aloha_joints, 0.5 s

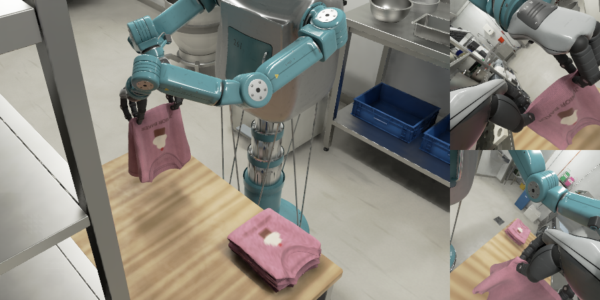R joints 62 16 -47 99 76 -89 -24, 426 3 1113, 1 0 -100, 0 100 0, 2, tips 15 41 122, 20 57 124, 4 58 124. L joints 71 -1 -33 54 65 -93 -53, 553 2 1112, 0 0 -100, 0 100 0, 4, tips 18 -39 123, 23 -58 125, 5 -58 124. Torso joints 407. Base. Camera 1082 957 1848, -52 -58 -62, -74 67 0
[1.241, -0.009, -0.578, 0.947, 1.134, -1.623, -0.922, 0.04, 0.018, -0.039, 0.123, 0.023, -0.058, 0.125, 0.005, -0.058, 0.124, 1.081, 0.276, -0.827, 1.723, 1.319, -1.557, -0.411, 0.02, 0.015, 0.041, 0.122, 0.020, 0.057, 0.124, 0.004, 0.058, 0.124, 0.407, 0.000, 0.000, 0.000]

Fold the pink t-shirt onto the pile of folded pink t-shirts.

[1.239, -0.004, -0.576, 0.952, 1.137, -1.626, -0.922, 0.00, 0.018, -0.061, 0.113, 0.020, -0.042, 0.118, 0.005, -0.051, 0.121, 1.084, 0.270, -0.830, 1.720, 1.315, -1.558, -0.407, 0.00, 0.018, 0.061, 0.113, 0.020, 0.044, 0.119, 0.005, 0.051, 0.121, 0.407, 0.000, 0.003, 0.000]
